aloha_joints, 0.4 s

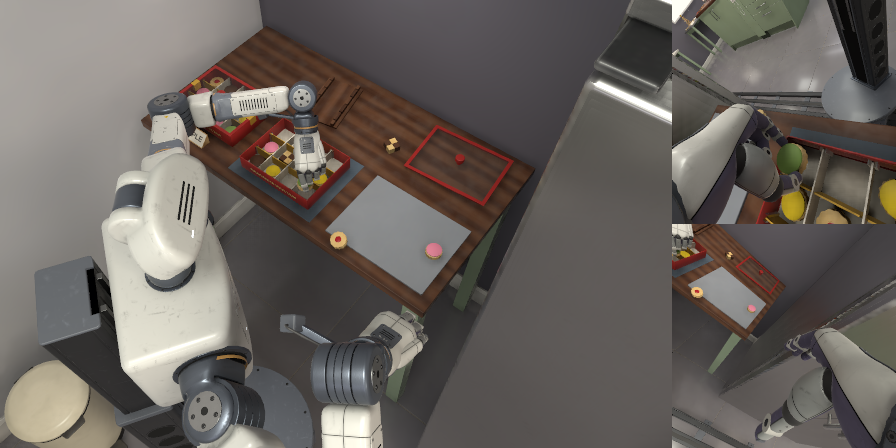R joints 113 75 -56 132 -64 93 -148, 320 -231 400, 0 0 -100, 82 57 0, 96, tips 15 -12 123, 21 106 124, 4 106 125, -13 107 122, -28 104 102. L joints 5 71 -4 105 109 -93 -85, 374 381 73, 0 0 -100, 23 97 0, 23, tips 15 -20 124, 15 -72 125, 6 -43 67, -10 -41 59, -22 -41 54. Torso joints 705. Base. Camera 166 -507 1238, 17 52 -83, 94 -33 -1
[0.080, 1.235, -0.071, 1.827, 1.896, -1.623, -1.483, 0.24, 0.015, -0.020, 0.124, 0.015, -0.072, 0.125, 0.006, -0.043, 0.067, -0.010, -0.041, 0.059, -0.022, -0.041, 0.054, 1.974, 1.307, -0.973, 2.303, -1.109, 1.621, -2.579, 1.00, 0.015, -0.012, 0.123, 0.021, 0.106, 0.124, 0.004, 0.106, 0.125, -0.013, 0.107, 0.122, -0.028, 0.104, 0.102, 0.705, 0.000, 0.000, 0.000]

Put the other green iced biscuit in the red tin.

[0.067, 1.204, -0.098, 1.807, 1.854, -1.600, -1.511, 0.09, 0.015, -0.026, 0.123, 0.016, -0.067, 0.124, 0.006, -0.044, 0.067, -0.010, -0.041, 0.059, -0.021, -0.041, 0.054, 1.974, 1.308, -0.973, 2.303, -1.109, 1.621, -2.579, 1.00, 0.015, -0.012, 0.123, 0.021, 0.106, 0.124, 0.004, 0.106, 0.125, -0.013, 0.107, 0.122, -0.028, 0.104, 0.102, 0.705, 0.000, 0.000, 0.000]
